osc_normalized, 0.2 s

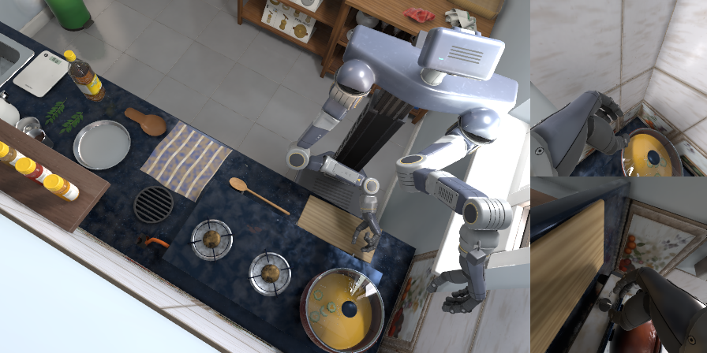R 474 70 84, 89 -25 -38, 25 97 -5, 29, tips 15 25 124, 24 69 125, 6 69 125, -10 40 66, -21 39 60. L 656 153 574, 48 -31 -82, -46 -89 7, 35, tips 15 -22 124, 21 -71 126, 4 -72 125, -13 -72 122, -27 -74 109. Base. Camera 841 -283 1386, -35 -7 -93, -37 93 7

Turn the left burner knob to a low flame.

[0.069, -0.015, -0.029, -0.053, 0.003, 0.008, 0.54, 0.002, 0.045, -0.006, 0.001, -0.016, -0.003, 0.000, -0.026, -0.007, 0.001, 0.003, -0.010, 0.000, 0.000, 0.000, 0.000, 0.000, 0.000, 0.000, 0.000, 0.000, 0.28, 0.000, 0.000, 0.000, 0.000, 0.000, 0.000, 0.000, 0.000, 0.000, 0.000, 0.000, 0.000, 0.000, 0.000, 0.000, 0.000, 0.000, 0.000]
